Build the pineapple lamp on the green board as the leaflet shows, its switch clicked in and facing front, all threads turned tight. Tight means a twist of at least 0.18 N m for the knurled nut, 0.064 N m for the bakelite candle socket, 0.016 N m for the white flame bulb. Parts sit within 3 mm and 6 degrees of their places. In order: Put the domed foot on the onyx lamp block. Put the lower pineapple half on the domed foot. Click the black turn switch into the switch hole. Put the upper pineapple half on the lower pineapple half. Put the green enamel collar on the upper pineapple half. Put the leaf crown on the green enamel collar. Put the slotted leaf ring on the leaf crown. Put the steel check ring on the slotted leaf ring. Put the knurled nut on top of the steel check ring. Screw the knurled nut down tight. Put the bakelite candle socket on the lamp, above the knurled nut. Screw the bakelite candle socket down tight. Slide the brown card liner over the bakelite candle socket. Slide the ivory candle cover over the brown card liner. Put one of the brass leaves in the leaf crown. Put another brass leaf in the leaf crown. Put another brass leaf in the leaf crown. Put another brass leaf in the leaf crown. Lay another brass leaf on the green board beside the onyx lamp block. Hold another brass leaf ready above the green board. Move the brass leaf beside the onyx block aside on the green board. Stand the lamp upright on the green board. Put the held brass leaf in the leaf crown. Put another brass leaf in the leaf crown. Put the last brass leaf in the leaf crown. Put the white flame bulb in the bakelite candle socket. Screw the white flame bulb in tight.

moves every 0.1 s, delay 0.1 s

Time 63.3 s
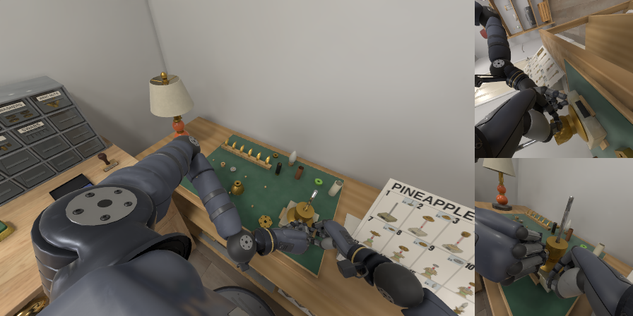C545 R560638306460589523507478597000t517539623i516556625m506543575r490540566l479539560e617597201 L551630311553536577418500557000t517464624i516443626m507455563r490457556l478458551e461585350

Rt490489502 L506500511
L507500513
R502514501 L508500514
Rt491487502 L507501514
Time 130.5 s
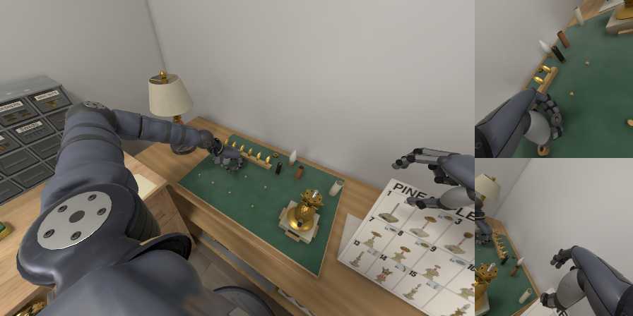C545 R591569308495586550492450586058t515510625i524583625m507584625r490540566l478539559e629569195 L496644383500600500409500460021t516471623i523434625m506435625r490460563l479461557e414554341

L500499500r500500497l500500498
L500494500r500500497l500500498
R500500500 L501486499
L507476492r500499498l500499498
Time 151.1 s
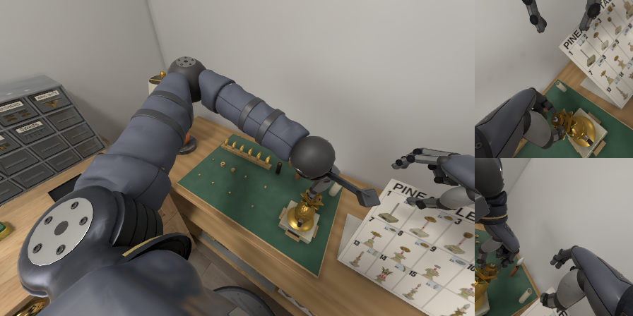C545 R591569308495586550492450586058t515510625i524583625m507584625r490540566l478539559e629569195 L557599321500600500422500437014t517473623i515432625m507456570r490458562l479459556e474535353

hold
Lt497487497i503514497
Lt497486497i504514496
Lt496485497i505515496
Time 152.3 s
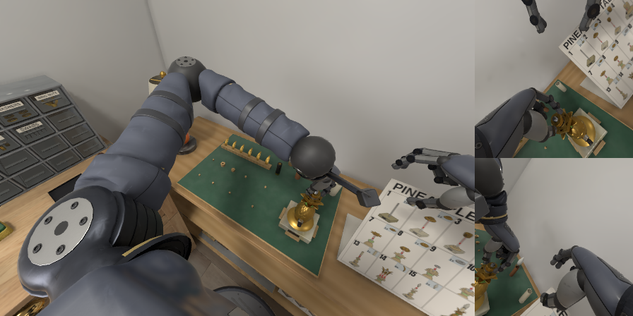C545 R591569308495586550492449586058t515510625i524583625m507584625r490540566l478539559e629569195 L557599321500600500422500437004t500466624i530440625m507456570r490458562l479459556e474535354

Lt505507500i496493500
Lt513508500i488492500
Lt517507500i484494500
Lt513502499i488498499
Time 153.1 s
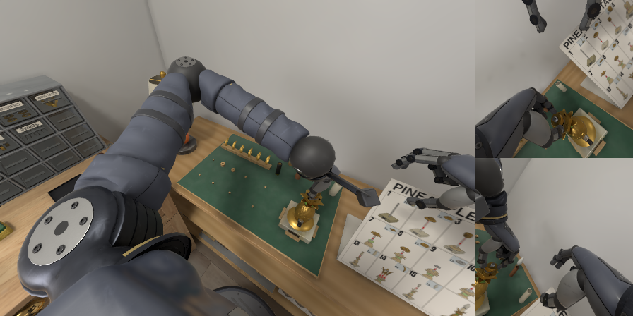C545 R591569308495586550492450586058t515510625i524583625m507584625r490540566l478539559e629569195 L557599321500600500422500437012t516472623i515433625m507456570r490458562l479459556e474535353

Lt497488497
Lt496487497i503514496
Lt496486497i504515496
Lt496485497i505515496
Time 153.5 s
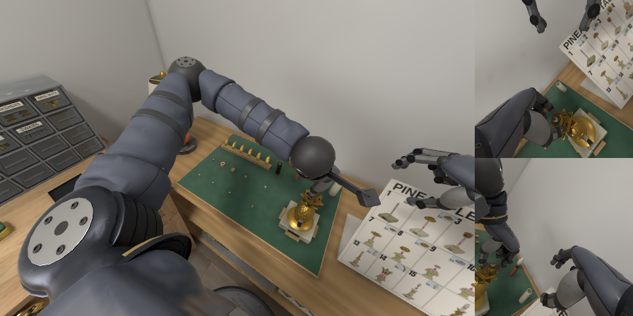C545 R591569308495586550492449586058t515510625i524583625m507584625r490540566l478539559e628569195 L557599321500600500422500437011t514471624i516434625m507456570r490458562l479459556e474535354

Lt497484497i505516496
Lt498483497
Lt500483497i501516496
Lt502483497
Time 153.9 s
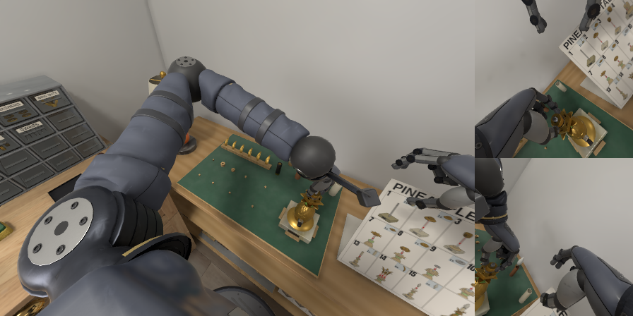C545 R591569308495586550492449586058t515510625i524583625m507584625r490540566l478539559e629569195 L557598321500600500422500437007t505468624i526437625m507456570r490458562l479459556e474535354

Lt496498500i503502500
Lt495501500i504498500
Lt496503500i503497500
Lt502506500i499494500
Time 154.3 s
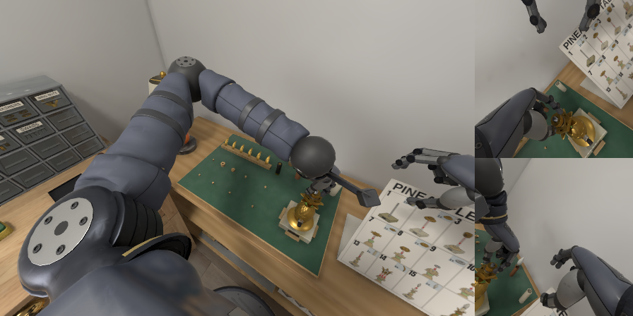C545 R591569308495586550492449586058t515510625i524583625m507584625r490540566l478539559e629569195 L557598321500600501422500437003t499466624i531440625m507456570r490458562l479459556e474535354

Lt510508500i491492500
Lt516508500i485492500
Lt516506500i486495500
Lt510499499i492502499
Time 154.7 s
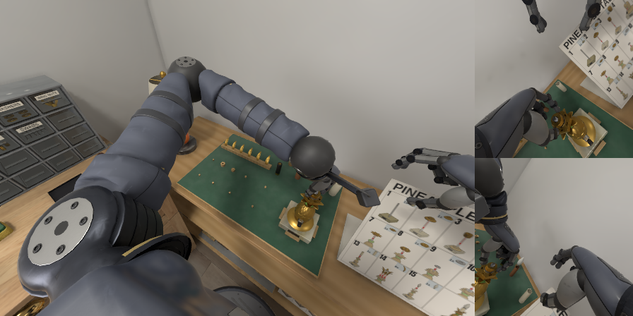C545 R591569308495586550492450586058t515510625i524583625m507584625r490540566l478539559e629569195 L557599321500600500422500437015t507473624i523431626m507456570r490458562l479459556e474535353

Lt504490498i498510498
Lt501485497i501516497
Lt497487497i502515497
hold
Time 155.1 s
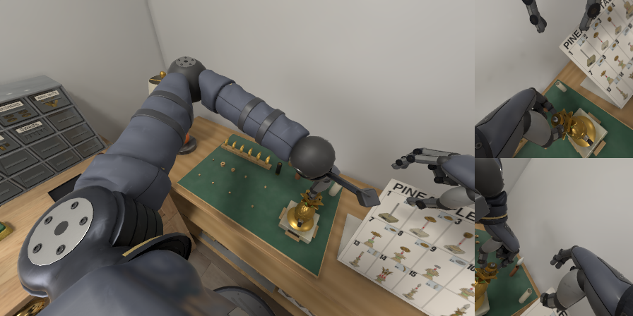C545 R591569308495586550492450586058t515510625i524583625m507584625r490540566l478539559e629569195 L557599321500600500422500437012t517471623i515434625m507456570r490458562l479459556e474535353

Lt497487497i504514496
Lt496486497i504514496
Lt496485497i505515496
Lt496484497i504515496
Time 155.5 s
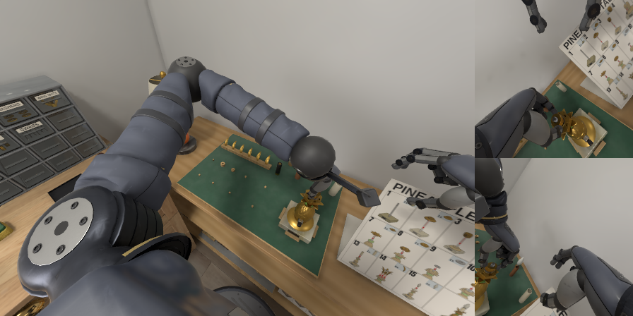C545 R591569308495586550492449586058t515510625i524583625m507584625r490540566l478539559e629569195 L557599321500600500422500437011t513471624i518434625m507456570r490458562l479459556e474535353

Lt498483497i504516496
Lt500483497i502516496
Lt502483497i500516495
Lt497497500i503502500
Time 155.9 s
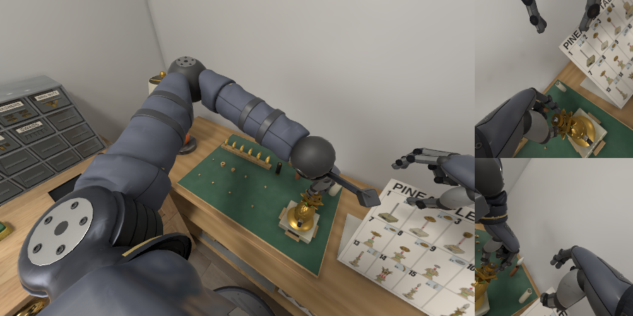C545 R591569308495586550492449586058t515510625i524583625m507584625r490540566l478539559e629569195 L557598321500600500422500437005t504467624i527438626m507456570r490458562l479459556e474535354

Lt495500500i503499500
Lt495502500i503497500
Lt499504500i501496500
Lt506507500i494493500
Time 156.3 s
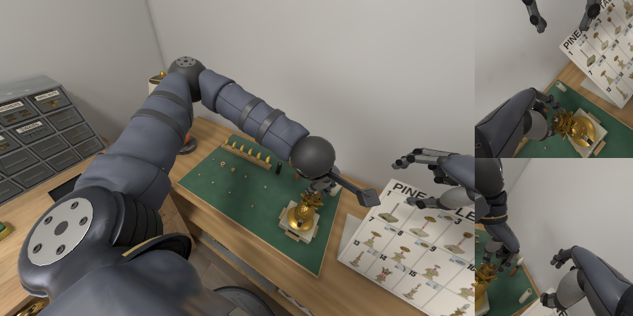C545 R591569308495586550492450586058t515510625i524583625m507584625r490540566l478539559e629569195 L557599321500600501422500437004t498467624i531439625m507456570r490458562l479459556e474535353

Lt514508500i487492500
Lt517507500i484494500
Lt512502499i489499499
Lt506494498i496507498
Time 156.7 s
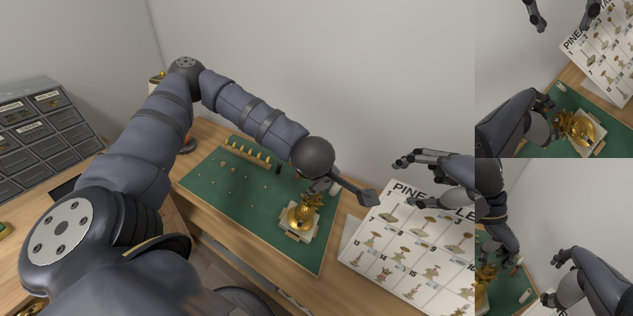C545 R591569308495586550492450586058t515510625i524583625m507584625r490540566l478539559e629569195 L557599321500600500422500437017t511475624i519430626m507456570r490458562l479459556e474535354

Lt502486497i501514497
Lt501485497i502515497
Lt497487497
Li503514497
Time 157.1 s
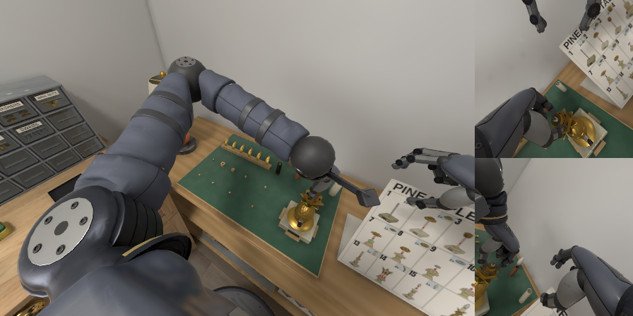C545 R591569308495586550492450586058t515510625i524583625m507584625r490540566l478539559e629569195 L557599321500600500422500437011t516471623i515434625m507456570r490458562l479459556e474535353

Lt496487497i504514496
Lt496486497i505515496
Lt497485497i505515496
Lt497483497i504516496
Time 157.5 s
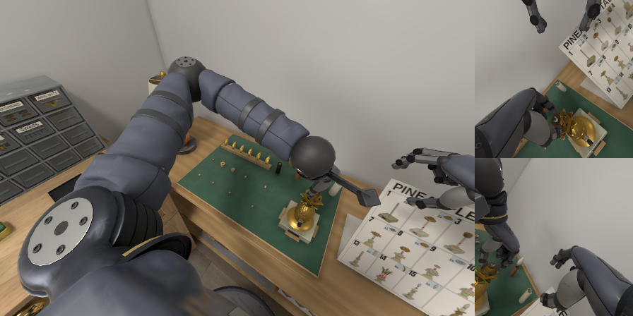C545 R591569308495586550492449586058t515510625i524583625m507584625r490540566l478539559e629569195 L557598321500600500422500437011t511471624i519434625m507456570r490458562l479459556e474535354

Lt499483497i502516496
Lt500483497i500516496
Lt503484497
L500501501t497499500i504501500
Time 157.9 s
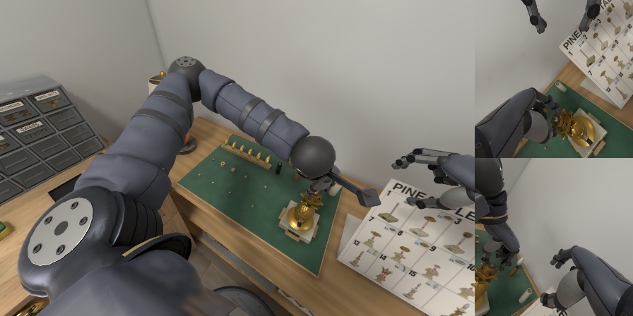C545 R591569308495586550492449586058t515510625i524583625m507584625r490540566l478539559e629569195 L557598321500600500422500437005t503467624i526438625m507456570r490458562l479459556e474535354

Lt496502500i505498500
Lt497503500i503496500
Lt503506500i497493500
Lt511509500i489492500
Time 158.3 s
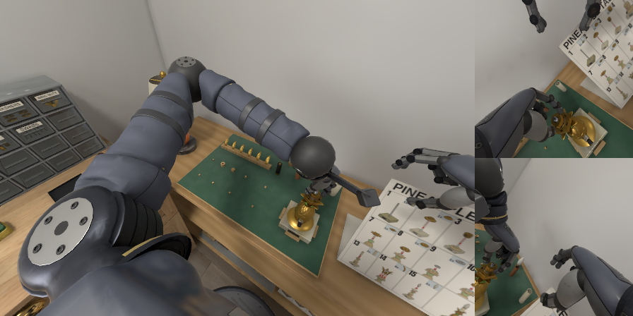C545 R591569308495586550492450586058t515510625i524583625m507584625r490540566l478539559e629569195 L557599321500600500422500437005t498467623i532438625m507456570r490458562l479459556e474535353

Lt516508500i484493500
Lt514504500i487497500
Lt508497499i494504499
Lt503489498i499511498
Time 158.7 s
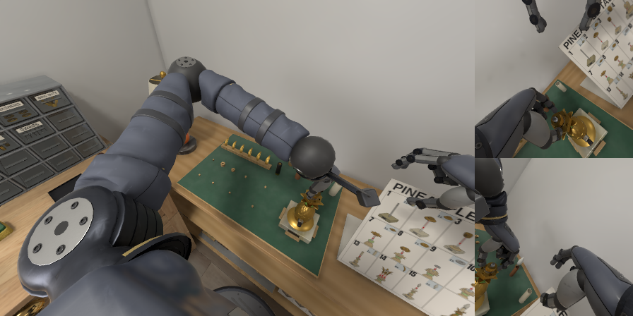C545 R591569308495586550492449586058t515510625i524583625m507584625r490540566l478539559e629569195 L557599321500600500422500437018t514476624i517430626m507456570r490458562l479459556e474535354

Lt501485497i502515497
Lt498487497i502514497
Lt497487497
Li503514496
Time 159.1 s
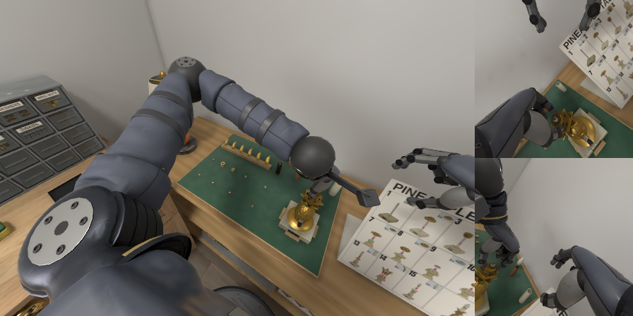C545 R591569308495586550492450586058t515510625i524583625m507584625r490540566l478539559e629569195 L557599321500600500422500437011t516471623i515434625m507456570r490458562l479459556e474535353

Lt496486497i504514496
Lt496485497i505515496
Lt496484497i505515496
Lt498483497i504516496
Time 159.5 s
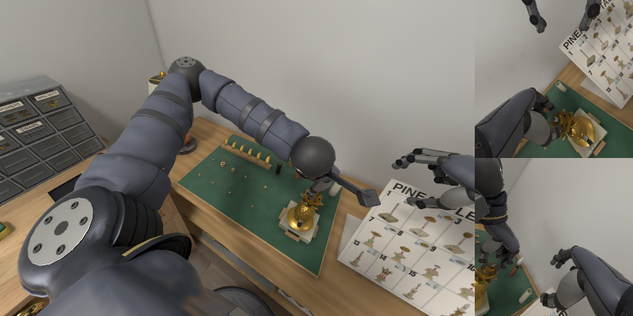C545 R591569308495586550492449586058t515510625i524583625m507584625r490540566l478539559e629569195 L557599321500600500422500437010t510471624i520435626m507456570r490458562l479459556e474535354

Lt500483497i502516496
Lt502483497i499515495
Lt497498500i503502500
Lt496501500i504498500
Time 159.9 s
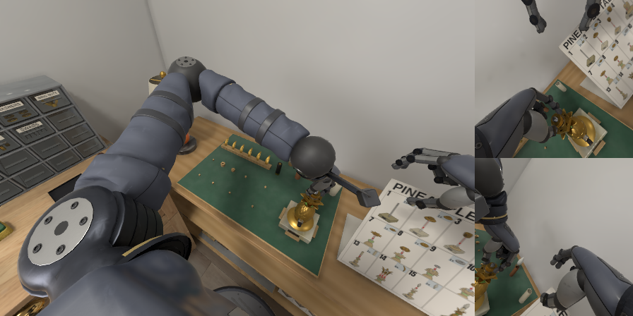C545 R591569308495586550492449586058t515510625i524583625m507584625r490540566l478539559e629569195 L557599321500600500422500437003t502466624i529440625m507456570r490458562l479459556e474535354

Lt496502500i504497500
Lt500504500i499495500
Lt508508500i492492500
Lt515508500i486492500
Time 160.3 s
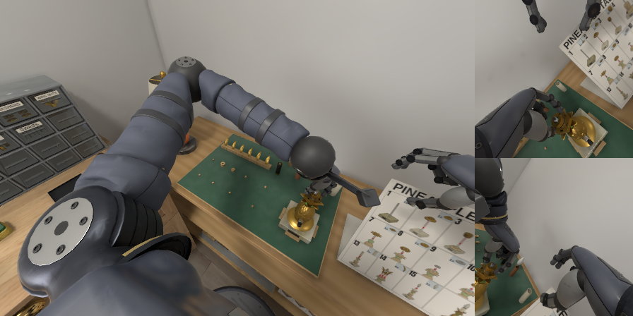C545 R591569308495586550492450586058t515510625i524583625m507584625r490540566l478539559e629569195 L557599321500600500422500437005t498467624i533438625m507456570r490458562l479459556e474535353

Lt516506500i485495500
Lt511500499i491501499
Lt505492498i497509498
Lt501486497i501515497
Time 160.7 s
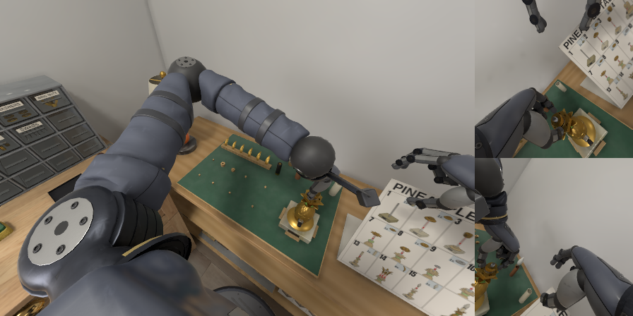C545 R591569308495586550492450586058t515510625i524583625m507584625r490540566l478539559e629569195 L557599321500600500422500437017t516475624i515430625m507456570r490458562l479459556e474535353

Lt497486497i502515497
hold
Lt497487497i503514497
Lt497486497i504514496
